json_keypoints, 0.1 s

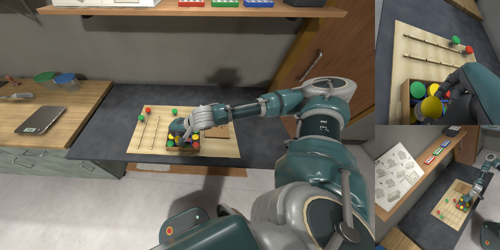R 435 -102 102, 1 0 -100, 81 59 1, 18, tips 15 23 125, 15 69 125, 6 43 68, -10 41 60, -22 40 55. Base. Head -21 52. Camera 123 -31 610, 57 -22 -79, -36 -93 0
{"arm": {"points": [433.9, -102.8, 221.8, 419.4, -113.8, 101.7, 450.3, -91.2, 102.0], "thumb": [14.9, 22.7, 124.6], "index": [14.8, 68.6, 125.3], "middle": [6.1, 43.4, 68.0], "ring": [-9.9, 41.1, 60.4], "little": [-21.7, 40.4, 54.9]}, "base": [0.0, 0.0, 0.000], "head": [-0.367, 0.906]}

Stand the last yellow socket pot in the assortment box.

{"arm": {"points": [434.1, -102.9, 210.9, 424.0, -109.9, 91.0, 443.1, -96.0, 90.9], "thumb": [15.1, 27.5, 123.9], "index": [15.2, 64.4, 124.8], "middle": [6.0, 43.5, 68.0], "ring": [-10.0, 41.2, 60.1], "little": [-21.4, 40.4, 54.9]}, "base": [-0.1, -0.2, 0.000]}
